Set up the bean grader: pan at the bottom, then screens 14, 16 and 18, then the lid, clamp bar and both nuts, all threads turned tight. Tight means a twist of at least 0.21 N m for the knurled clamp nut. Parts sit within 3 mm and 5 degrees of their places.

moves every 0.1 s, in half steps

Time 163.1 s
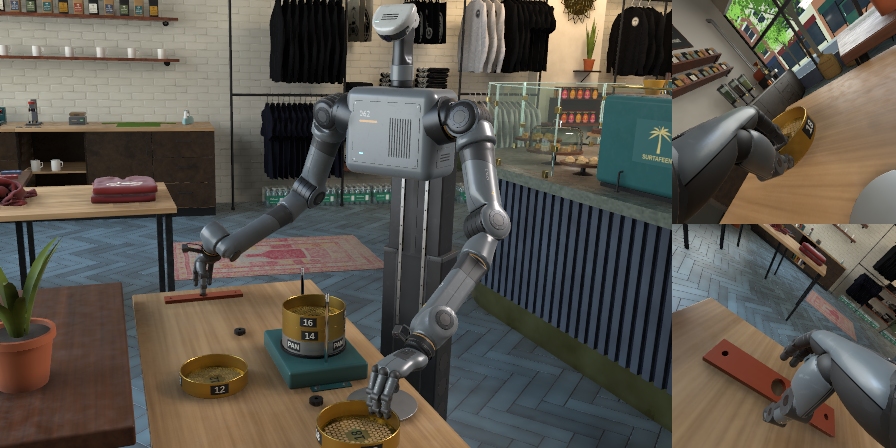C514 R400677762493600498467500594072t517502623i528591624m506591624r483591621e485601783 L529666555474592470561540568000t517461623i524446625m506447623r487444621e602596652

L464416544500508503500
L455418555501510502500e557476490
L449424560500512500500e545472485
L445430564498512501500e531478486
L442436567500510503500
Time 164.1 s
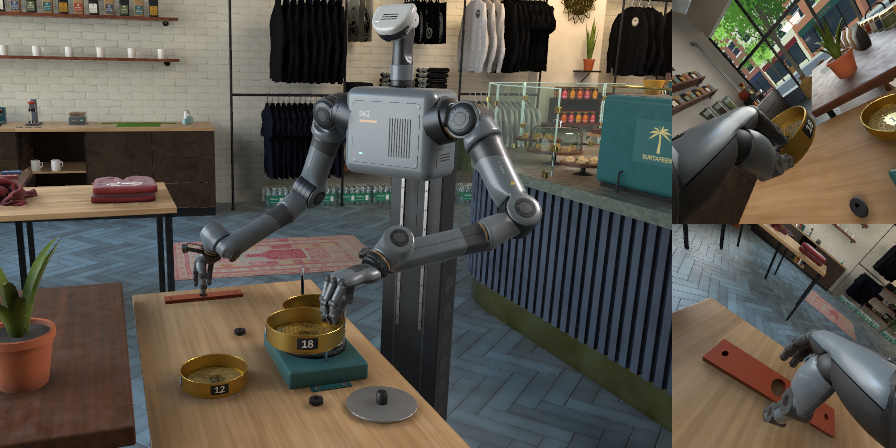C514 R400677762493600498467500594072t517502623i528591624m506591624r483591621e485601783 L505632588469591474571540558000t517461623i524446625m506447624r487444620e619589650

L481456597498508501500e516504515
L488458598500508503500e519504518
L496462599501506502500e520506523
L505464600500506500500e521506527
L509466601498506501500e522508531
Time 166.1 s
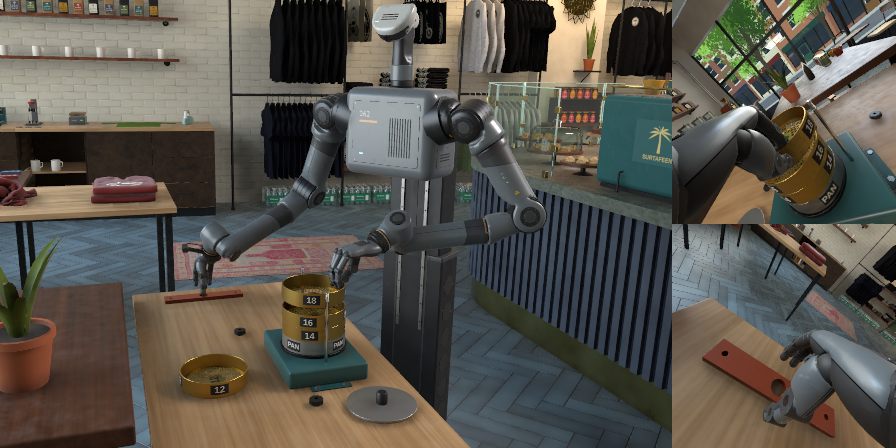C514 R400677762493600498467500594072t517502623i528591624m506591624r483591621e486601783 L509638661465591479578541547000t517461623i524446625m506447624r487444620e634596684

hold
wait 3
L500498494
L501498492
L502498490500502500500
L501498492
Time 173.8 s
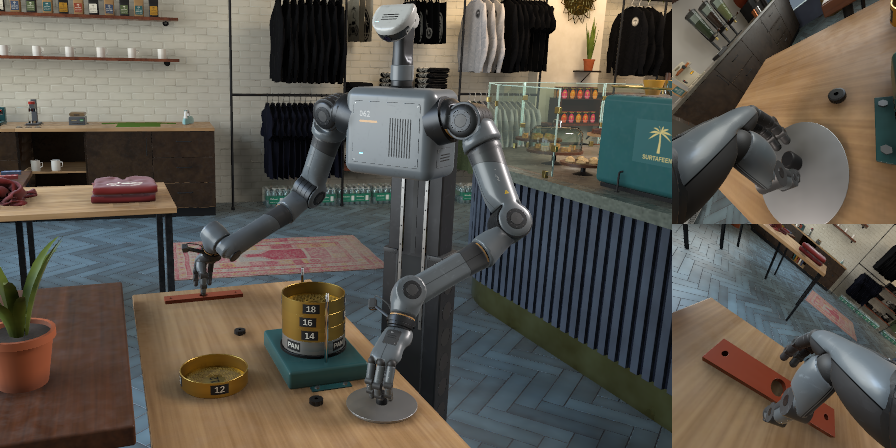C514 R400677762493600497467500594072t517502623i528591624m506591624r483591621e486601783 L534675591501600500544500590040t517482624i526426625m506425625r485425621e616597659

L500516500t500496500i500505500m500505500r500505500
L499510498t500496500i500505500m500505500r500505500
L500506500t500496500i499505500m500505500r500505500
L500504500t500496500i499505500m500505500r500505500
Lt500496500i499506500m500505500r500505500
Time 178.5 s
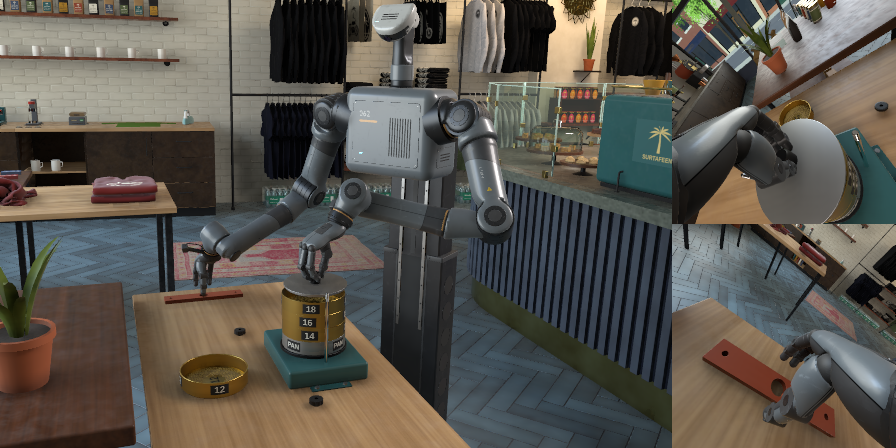C514 R400677762493600498467500594072t517502623i528591624m506591624r483591621e486601783 L494628647500600500583500555016t517471623i525439625m506436625r487445621e603593648

L497502500
L496504498497500500500
L497506500497500500500
L498508501497500500500
L498508501497500500500
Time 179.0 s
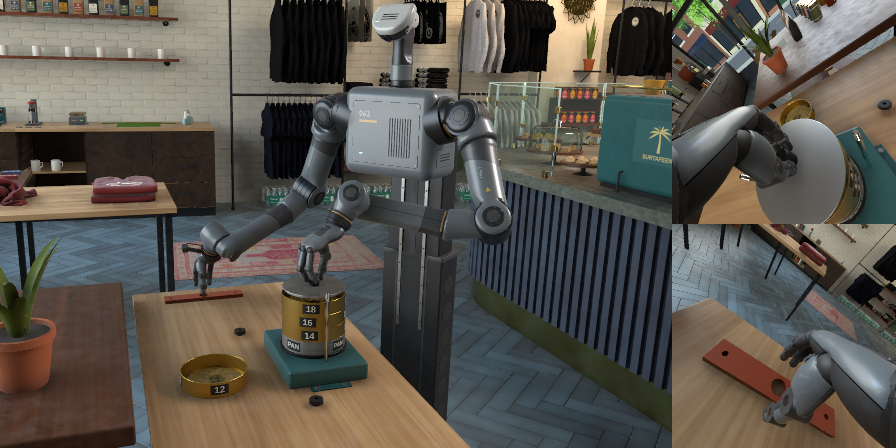C514 R400677762493600498467500594072t517502623i528591624m506591624r483591621e485601783 L493629647500600498583501555016t517471623i525439625m506436625r487445621e603594649

L500510500
L502512499
L502512499
L500510500
L500506500
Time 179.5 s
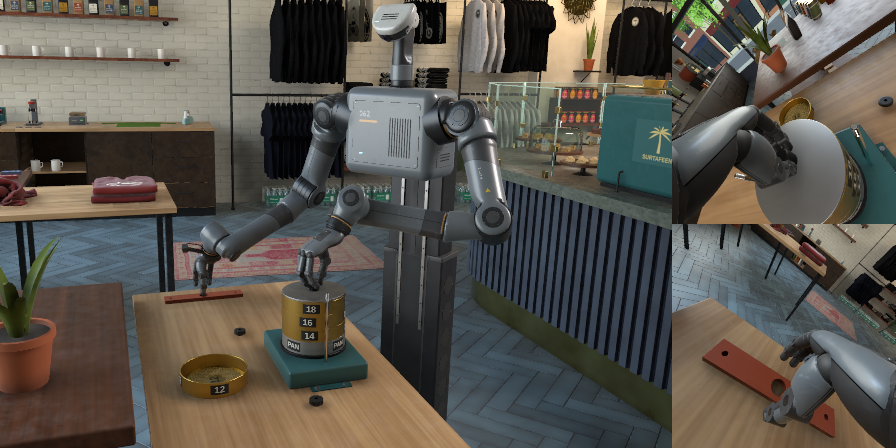C514 R400677762493600497467500594072t517502623i528591624m506591624r483591621e485601783 L493632647500600497583502555016t517470623i525439625m506436625r487445621e603594650

L500504500
hold
hold
R500506500502500499500t500507500i499494500m500495500r500496500 Lt503482494i499511496m500508497
R501512502 Lt500501500i500501500m500501500
R501518502t500506500i499494500m500495500r500496500 Li500499500m500499500r500499500
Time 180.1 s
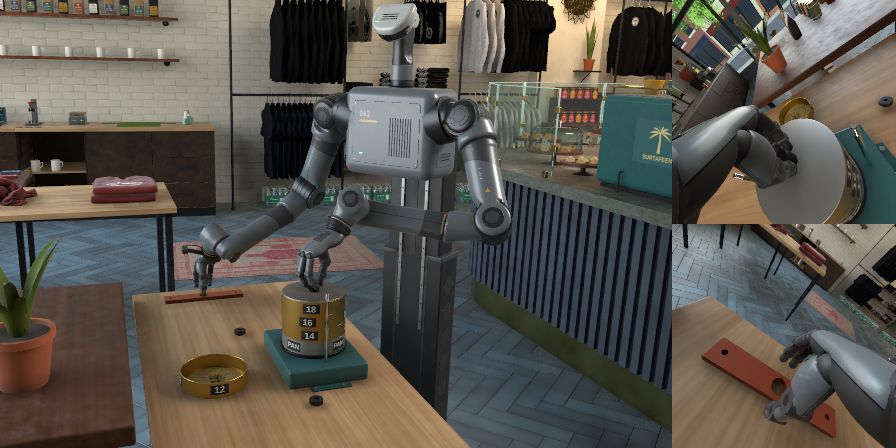C514 R401678763494600498467500594063t517507623i527586624m506587624r484588621e485601783 L493633647500600496583502555018t517472623i525439625m506436625r487445621e603594650

R504520502t500505500i499494500m500495500r500496500 Lt500501500i500498500m500498500r500498500
R503520500t500505500i499495500m500495500r500496500 Lt500501500i500498500m500498500r500497500
R502518499i500495500m500495500r500495500e493500498 Lt500502500i500497500m500497500r500496500
R500514500t500504500i500495500m500495500r500495500 L502496499t500507499i501490499m500493499r499491500
R500508500t500504500i500495500m500495500r500495500 L500492500t500511500i501487500m500488499r498481500
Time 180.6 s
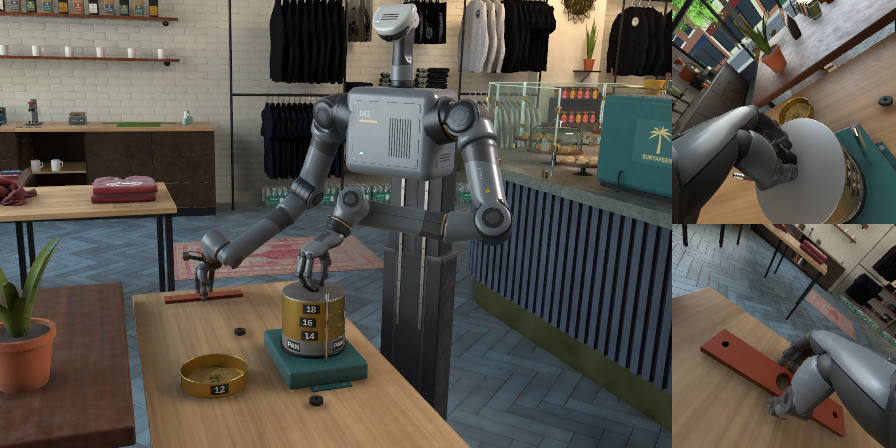C514 R401684763494600498467500594049t517514623i526578624m506580624r484582621e484602782 L493633647500600497583502555027t517476623i525434625m506431625r486439621e603594650

R500504500t500504500i500495500m500495500r500495500 L500486500t500514500i502484500m500485499
Rt500504500i500501500m500495500r500495500 L500478500t500511500i501488500r498483500
Rt500503500r500495500 L500464497m500494500
R500502500t500499500m500496500r500494500 L499450493
Rt501512498i499492499r500497499 L500436473500504500500e496478471
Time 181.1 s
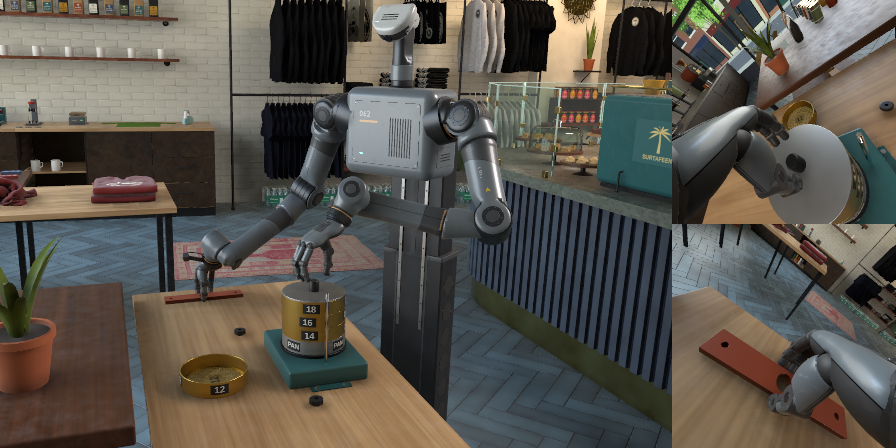C514 R401684763494600498467499594043t517517623i526578625m506576624r485575621e484602782 L493626647500600496583502555057t517490623i527417625m506417624r484417621e602593648

Rt502527494i499484497m500494498r500496499 L502430451500508500500e501466459
Rt503538488i498479495m500491497r500495499 L505434429503510500500
L511444416503512500500
Rt503536488i498479495m500488497 L519458406500512500500
R500498500 L528476404500510500500
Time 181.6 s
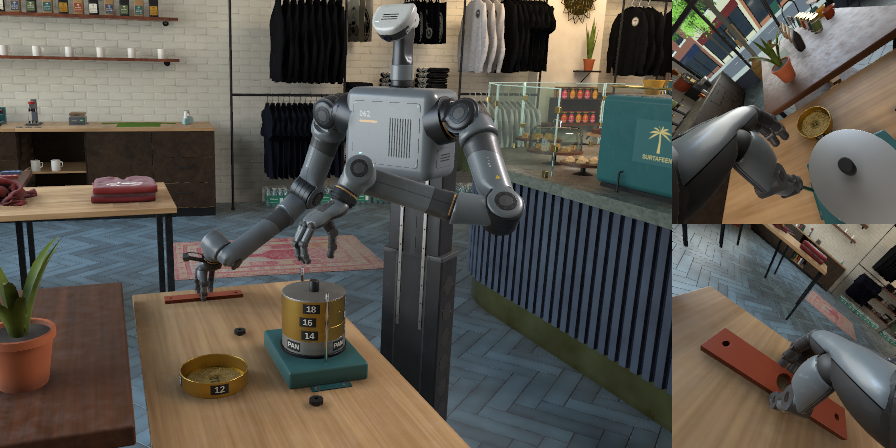C514 R401684763494600498467499594038t517520623i526574624m506575624r485574621e484602782 L496609627500600498588501547058t517491623i527416625m506416625r484416621e606583638

R500490500 L532494403503510500500
R500482500 L538510403503510500500
R502464499 L542524405500508500500
R507450496500498500500 L542532408500506500500
R518436490502492499500 L544536411500506500500
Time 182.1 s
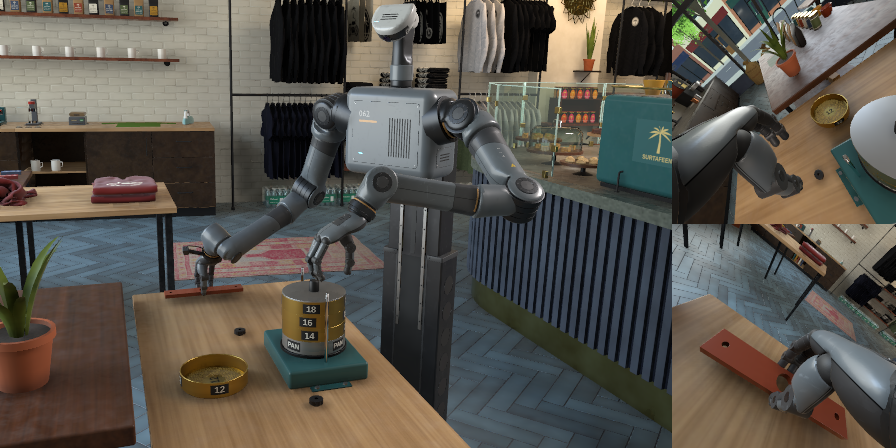C514 R402677762494600498466500594038t516520623i526574624m506574624r485574621e486601784 L506612602500600499592500539058t517491623i527416625m506416625r484416621e615575634

R531430481500486500500 L543538412500506500500
R548432466500480500500e534490539 L541538419500506500500
R564438452500474500500e536490538 L536534429500506500500
R571446438500468500500e535490531 L530530440
R573458431500464500500e531492523 L523522453498502501500
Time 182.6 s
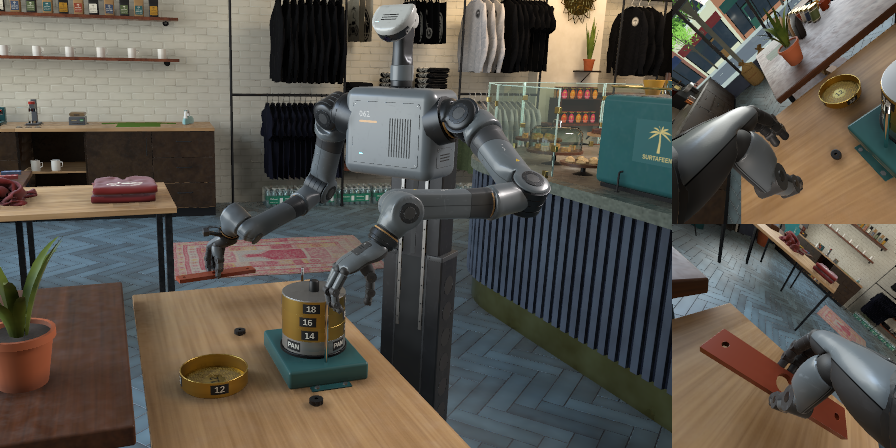C514 R415660752494600497448500585038t516520623i526574624m506574624r485574621e495599793 L516622582500600500594500533058t517491623i527416625m506416625r484416621e616572633

R570466425500464500500e522494516 L515516468498502501500
R566468421500464500500e509498508 L510510481
R557468413499464498500e497502497 L503504492
R549468410499464498500e487506485 L502502499500500500500
R539464405500466500500e479510473
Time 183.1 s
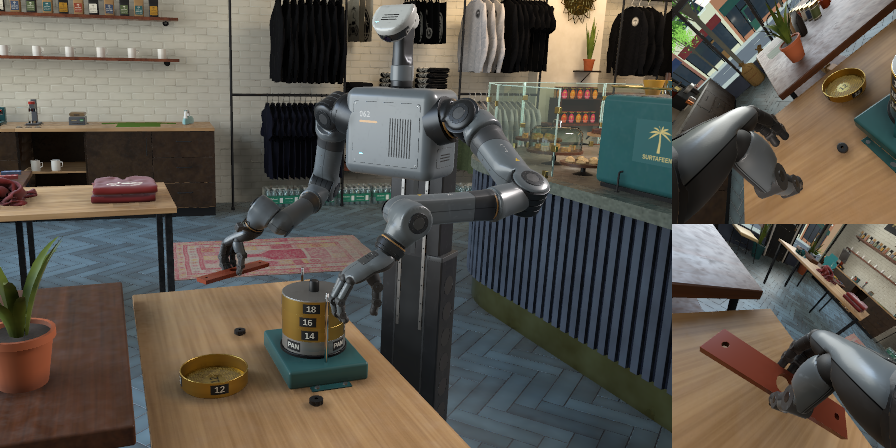C514 R432652729496600495422500563038t516520623i526574624m506574624r485574621e497599794 L518624577500600500595500532058t517491623i527416625m506416625r484416621e616572632

R534464402500466500500e473514466
R529462400499468498500t505536487m500489497r500494499e470516457 L500500500
R529462403499470498500e468516451
R532460403500470500500
R535460406500470500500
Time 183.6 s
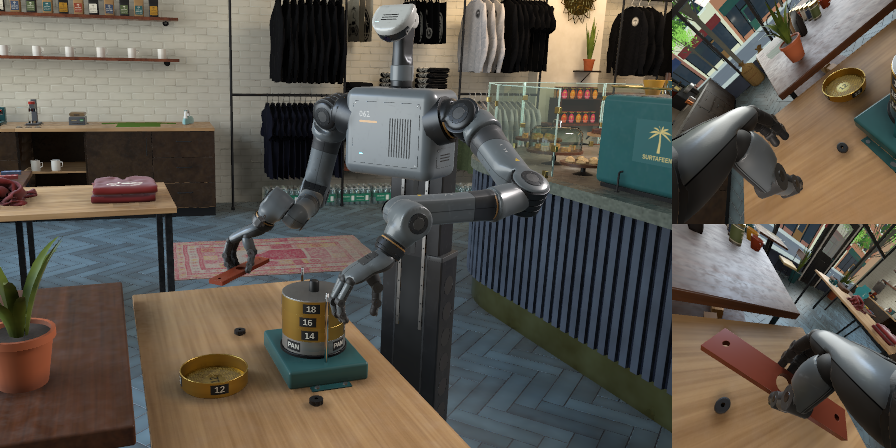C514 R439643705497600494408500540038t517520623i526574625m506574624r485574621e489603782 L518625577500600500595500532058t517491623i527416625m506416625r484416621e616572632

R540460406499470498500
R549462410499472498500
R555462414500472500500e483506444
R562464419500472500500e485504444
R569464424499472498500e493504443
